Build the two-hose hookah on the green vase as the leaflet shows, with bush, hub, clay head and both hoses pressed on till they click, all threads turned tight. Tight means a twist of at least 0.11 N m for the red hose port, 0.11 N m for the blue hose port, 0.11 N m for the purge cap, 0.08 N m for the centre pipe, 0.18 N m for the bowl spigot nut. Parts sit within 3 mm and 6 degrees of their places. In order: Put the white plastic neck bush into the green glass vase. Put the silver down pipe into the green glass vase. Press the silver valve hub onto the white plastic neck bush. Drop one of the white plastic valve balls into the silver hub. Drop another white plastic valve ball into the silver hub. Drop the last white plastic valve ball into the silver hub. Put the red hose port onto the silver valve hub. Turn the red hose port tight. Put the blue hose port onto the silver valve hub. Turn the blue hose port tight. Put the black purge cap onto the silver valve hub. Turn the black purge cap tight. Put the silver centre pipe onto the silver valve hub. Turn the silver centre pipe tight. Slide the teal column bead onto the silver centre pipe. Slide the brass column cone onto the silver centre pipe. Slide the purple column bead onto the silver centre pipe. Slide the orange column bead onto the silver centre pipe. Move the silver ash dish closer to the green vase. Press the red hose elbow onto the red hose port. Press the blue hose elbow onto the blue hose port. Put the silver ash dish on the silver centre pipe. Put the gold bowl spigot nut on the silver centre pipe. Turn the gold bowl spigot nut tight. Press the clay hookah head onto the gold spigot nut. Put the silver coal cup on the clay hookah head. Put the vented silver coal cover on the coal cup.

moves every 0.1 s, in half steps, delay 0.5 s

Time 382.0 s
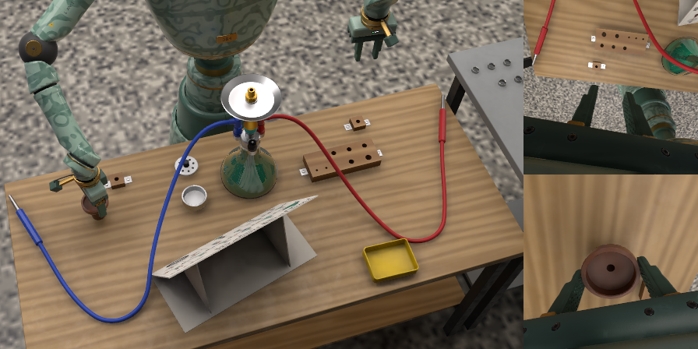C557 R397911495500600500441500580074e369811546 L575827557500600500402500481036e611781620

R577402522502482500500
R581406521502484500500
R585406521502484498500
R585406523502482498500
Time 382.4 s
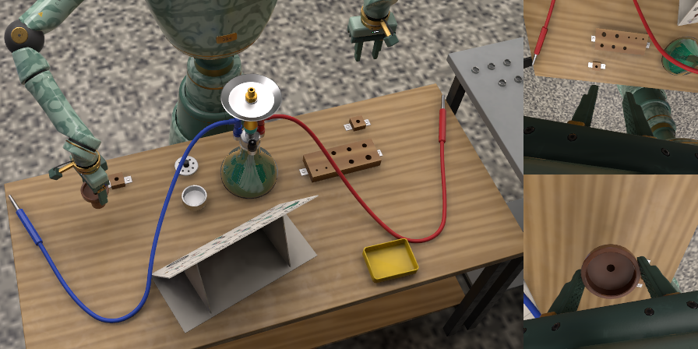C557 R402892497499600500434500575074e362801547 L575827557500600500402500481036e611781620

R585408523500482500500e530480461
R585408523500484500500
R587406523502482500500
R587406523502482500500
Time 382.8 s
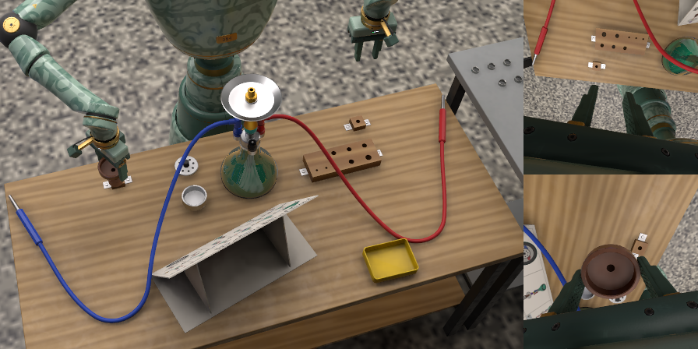C557 R418870501499600500424500565074e363796544 L575827557500600500402500481036e611781620

R585406523500482500500
R585406523500482498500
R587406525500482498500
R587406525500484500500
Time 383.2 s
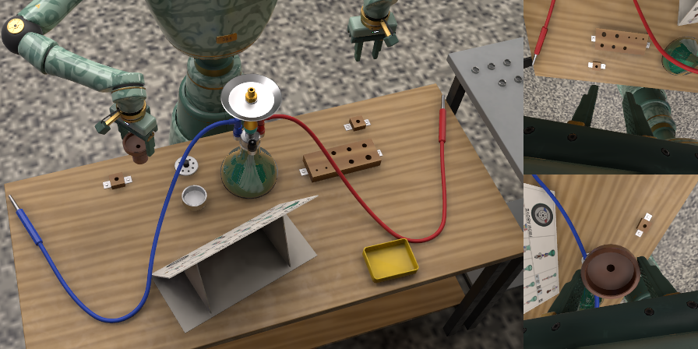C557 R436850507500600500416500555074e371791535 L575827557500600500402500481036e611781620

R585408523502484500500
R591414524502482498500
R598426528500482498500
R606444531500482498500
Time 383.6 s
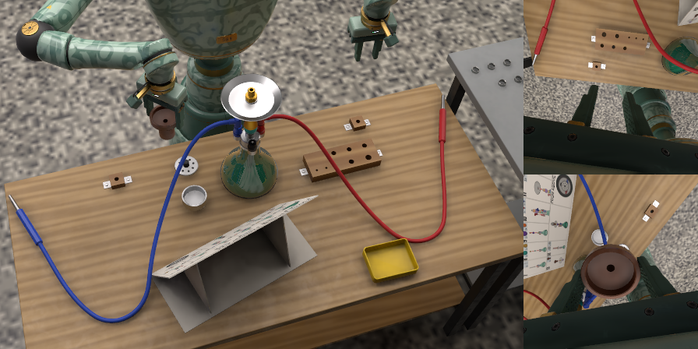C557 R455829512500600500409500542074e386781524 L575827557500600500402501481036e611781620

R610462532500482500500
R602488529498484500500
R587508525500488498500
R554522516500492496500
